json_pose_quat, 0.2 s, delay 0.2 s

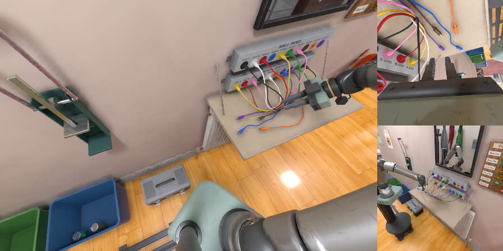R 534 88 1023, -23 58 -78, -88 -47 -9, 21. Camera -12 190 1475, 42 31 -85, 59 -81 0
{"arm": {"position": [0.534, 0.088, 1.023], "rotation": [0.203, -0.817, 0.473, 0.260], "gripper": 0.021}}

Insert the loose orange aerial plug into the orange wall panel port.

{"arm": {"position": [0.494, 0.084, 0.981], "rotation": [0.154, -0.841, 0.420, 0.304]}}
